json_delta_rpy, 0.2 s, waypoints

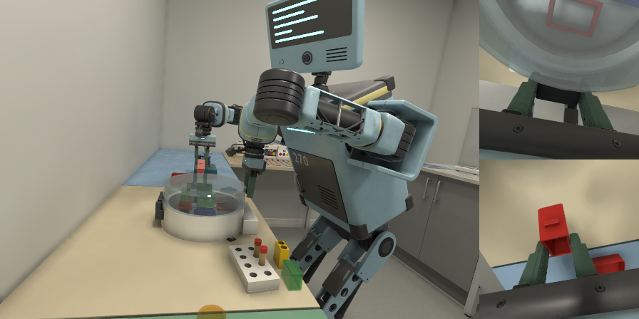R 431 -321 156, -1 0 -100, 99 -16 -1, 29. L 319 -30 118, 4 0 -100, -16 -99 -1, 50. Base. Camera 640 729 366, -34 -93 -17, -94 33 10

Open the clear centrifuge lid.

{"right": {"position": {"x": -0.1, "y": 0.3, "z": 0.4}, "grip": 0.23}, "left": {"position": {"x": 1.1, "y": 0.6, "z": 9.0}, "rotation": {"roll": -0.4, "pitch": -0.9, "yaw": 0.0}, "grip": 0.39}, "base": {"forward": 0.0, "left": 0.1, "turn_left": 0.0}}
